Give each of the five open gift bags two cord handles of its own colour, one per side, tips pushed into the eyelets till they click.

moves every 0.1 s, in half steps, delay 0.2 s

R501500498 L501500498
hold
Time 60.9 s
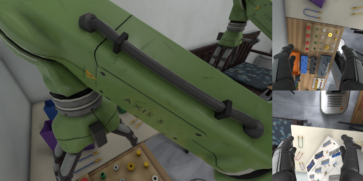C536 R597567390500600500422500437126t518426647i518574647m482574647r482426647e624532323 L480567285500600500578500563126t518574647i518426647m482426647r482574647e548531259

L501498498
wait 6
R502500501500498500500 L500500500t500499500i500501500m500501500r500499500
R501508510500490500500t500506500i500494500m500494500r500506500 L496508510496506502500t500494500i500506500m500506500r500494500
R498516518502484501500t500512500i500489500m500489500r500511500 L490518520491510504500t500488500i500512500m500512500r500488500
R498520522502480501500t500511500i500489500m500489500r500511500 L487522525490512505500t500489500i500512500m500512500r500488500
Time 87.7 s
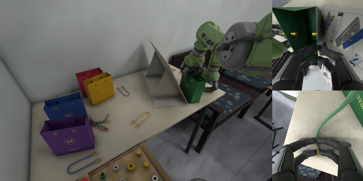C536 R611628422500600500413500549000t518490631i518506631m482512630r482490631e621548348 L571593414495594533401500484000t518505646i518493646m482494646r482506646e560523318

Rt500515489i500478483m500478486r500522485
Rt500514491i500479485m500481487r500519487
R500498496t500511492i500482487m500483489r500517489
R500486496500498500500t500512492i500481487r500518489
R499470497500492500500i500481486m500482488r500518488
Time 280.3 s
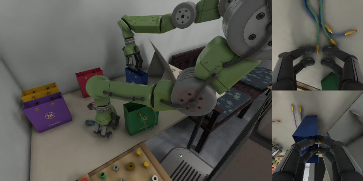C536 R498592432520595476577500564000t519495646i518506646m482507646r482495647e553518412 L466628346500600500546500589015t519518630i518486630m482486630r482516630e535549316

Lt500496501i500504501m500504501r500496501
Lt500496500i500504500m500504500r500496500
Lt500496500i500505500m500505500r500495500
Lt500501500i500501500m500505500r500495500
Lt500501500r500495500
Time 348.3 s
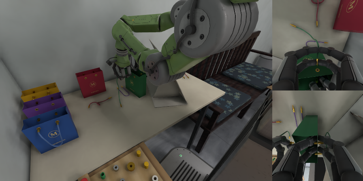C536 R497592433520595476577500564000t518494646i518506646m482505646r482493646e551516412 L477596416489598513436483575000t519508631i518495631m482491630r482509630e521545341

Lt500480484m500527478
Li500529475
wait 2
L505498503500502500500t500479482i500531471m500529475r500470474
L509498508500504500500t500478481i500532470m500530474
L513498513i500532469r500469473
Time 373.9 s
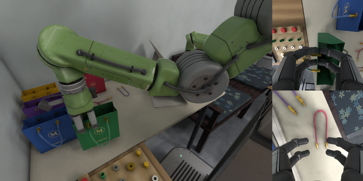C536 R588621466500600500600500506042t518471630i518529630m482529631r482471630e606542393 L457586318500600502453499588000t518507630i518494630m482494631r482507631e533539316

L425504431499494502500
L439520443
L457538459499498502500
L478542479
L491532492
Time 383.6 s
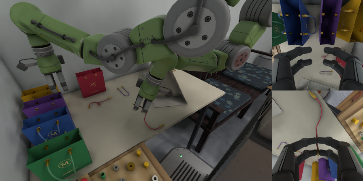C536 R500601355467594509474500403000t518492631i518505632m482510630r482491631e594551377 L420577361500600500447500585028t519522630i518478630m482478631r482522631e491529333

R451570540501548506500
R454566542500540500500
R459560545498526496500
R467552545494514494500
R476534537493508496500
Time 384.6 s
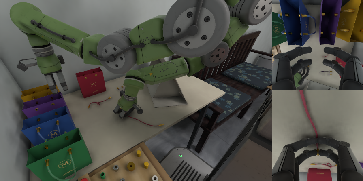C536 R482626372475594523432499427000t518492631i518505632m482510630r482491631e570545374 L420578361500600500447500585028t519522630i518478630m482478631r482522631e491529333

hold
Rt500517486i500474477m500475481r500525480
Rt500507493i500488489m500487491r500512490
Rt500494498i500507497m500503498r500496498
Rt500489500i500514499m500509500r500490500
Rt500488501i500516501m500511501r500488501
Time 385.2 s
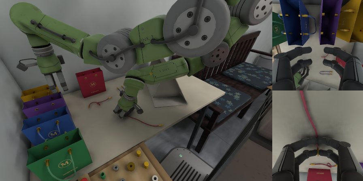C536 R482626373475594523432499427000t518492630i518505631m482510630r482491630e570545374 L420578361500600500447500585028t519522630i518478630m482478631r482522631e491529333

Rt500492502i500510502m500508502r500492502
R503500499t500495501m500503501
hold
hold
Rt501499501
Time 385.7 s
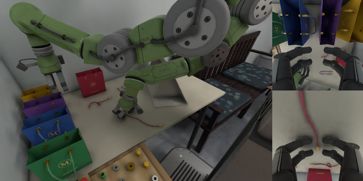C536 R482626373475594523432500427022t518480630i518519630m482519631r482481631e570545374 L420578361500600500447500585028t519522630i518478630m482478631r482522631e491529333

hold
hold
Rt500500501i500501501
Rt500501501
R504490500
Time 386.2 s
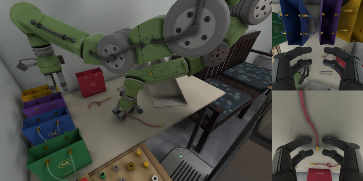C536 R482626373475594523432500427023t519479630i518519630m482519631r482481631e570545374 L420578361500600500447500585028t519522630i518478630m482478631r482522631e491529333

R506468499t500501501
R513438494502496504500
R532410487502492508500t499501500
R548394483501488513500i500499500
R558386480502486515500
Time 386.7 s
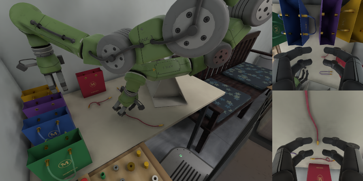C536 R483617372473593523433499425023t519481631i518520631m482519631r482481631e574547374 L420578361500600500447500585028t519522630i518478630m482478631r482522631e491529333

R557382484502484515500
R550380492500482512500
R536380511500476504500 L506500513499500502500
R517382537500468493500 L514502535498500503500
R497392564501460484500 L523506564497500505500
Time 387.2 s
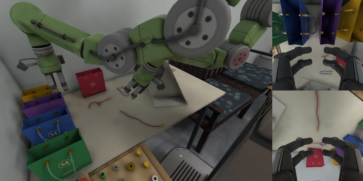C536 R497586368458589518446491416021t518481631i518519631m482519631r482481631e593551378 L420577361500600500447500585028t519522630i518478630m482478631r482522631e491529333

R480408587502452478500 L531508589496500507500
R477430599505440477500 L537508602495500508500
R485450602506426480500 L540510606495500508500
R497472598506416487500 L541510604495500508500
R505488589506410494500 L541508604497500508500
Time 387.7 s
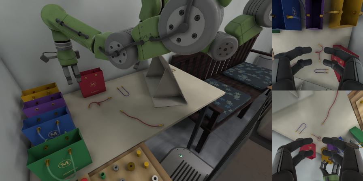C536 R494563388468595502488498401021t518481631i518519631m482519631r482481631e583543382 L427580382495600496447501585028t519522630i518478630m482478631r482522631e494530341

R512500579506410499500 L541508604497500508500
R513506572503410499500 L539508603496500510500
R514510571502410501500 L535508594497500508500
R515514569501410503500 L528506575498500506500
R518518566499412502500 L518502547
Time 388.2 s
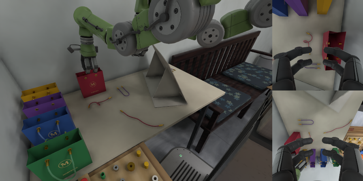C536 R496561410479596482565500424021t518481631i518519631m482519631r482481631e575533394 L437583410487599491447501585028t519522630i518478630m482478631r482522631e497527357

R517518563499412502500 L510500518
R517516563499410502500
R515516562499410502500
R515518562499410502500
R517520563500410500500
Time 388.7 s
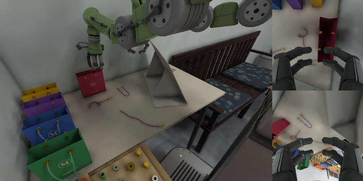C536 R500566428498595470600500496021t518481631i518519631m482519631r482481631e568521406 L440584419485598491447500585028t519522630i518478630m482478631r482522631e497524364

R517516556498420499500
R514512545500436500500
R511506528502458501500
R506502509502480501500
hold
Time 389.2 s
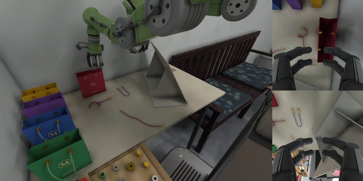C536 R504571443519595475579501561021t518481631i518519631m482519631r482481631e558507415 L440584419485598491447500585028t519522630i518478630m482478631r482522631e497524364

R502498497
hold
Rt500498502i500502502m500502502r500498502
Rt500487511i500514511m500513511r500487511
Rt500472516i500534517m500533517r500467517
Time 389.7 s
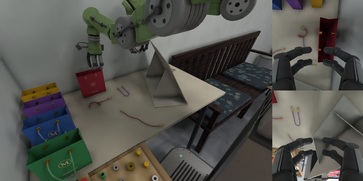C536 R504571443520595476576501565021t518481631i518519631m482519631r482480631e557506416 L440584419485598491447500585028t519522630i518478630m482478631r482522631e497524364

Rt501454512i500542513m500542513r500458513
R504498498i500536505m500536505r500464505
Rt500474499i500525499m500525499r500475499
Ri500513498
Rt500495499
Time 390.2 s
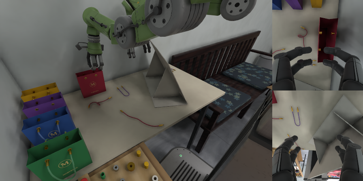C536 R504571443520595476576501565115t519434648i518565648m482565648r482435648e557506416 L440584419485598491447500585028t519522630i518478630m482478631r482522631e497524363

hold
Rt500509500i500495500m500494500r500506500 L501502498t500494500i500505500m500505500r500495500
Rt500513500i500489500m500488500r500512500 L498508499499502502500
Rt500511500i500489500m500489500 L498518499499504502500m500505500r500495500
Rt500508499i500490499m500489499r500509499 L498526499500504500500t500497500i500505500m500505500r500495500
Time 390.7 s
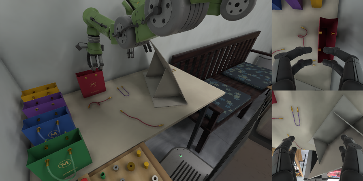C536 R504571443520595476576501565123t518432647i518570647m482570647r482430648e557506416 L440585419485598491447500585022t519519630i518480630m482480631r482520631e497524364

Rt500505499i500489499m500489499r500510499 L498532499i500505500m500505500r500495500
Rt500504500i500489500m500489500r500510500 L501534498t500498500i500505500m500505500r500495500
Rt500505500i500488500m500488500r500511500 L504530498t500497500i500505500m500505500r500495500
Rt500507500i500487500m500487500r500512500 L503522499t500497500i500505500m500505500r500495500
Rt500508500i500488500m500488500r500511500 L503514499t500496500i500505500m500505500r500495500
